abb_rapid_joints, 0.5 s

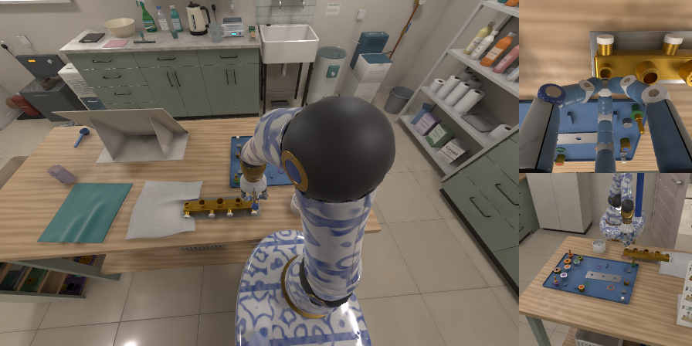R joints -56 11 -31 134 9 33 -42, 355 144 970, 6 1 -100, 51 86 4, 10, tips 0 -13 146, 10 6 146, -13 7 146. Torso joints 573. Base. Head -4 54. Camera 13 146 1588, 59 -4 -81, -7 -100 0
MoveAbsJ [-55.9,11.0,-31.5,134.0,9.2,33.3,-41.9], vmax, fine, tool0;
g_MoveTo 9.9;
Set_thumb [0.0,-12.6,145.8];
Set_index [10.4,5.8,146.1];
Set_middle [-12.5,6.9,146.0];
Set_torso [573.0];
Set_base [0.0,0.0,0.0];
Set_head [-4.0,54.0];

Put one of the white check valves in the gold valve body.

MoveAbsJ [-53.6,14.4,-29.3,135.0,13.1,29.3,-45.3], vmax, fine, tool0;
g_MoveTo 0.0;
Set_thumb [0.0,2.5,138.0];
Set_index [-8.4,-3.5,134.1];
Set_middle [6.5,-4.9,133.1];
Set_base [-0.1,0.2,0.0];
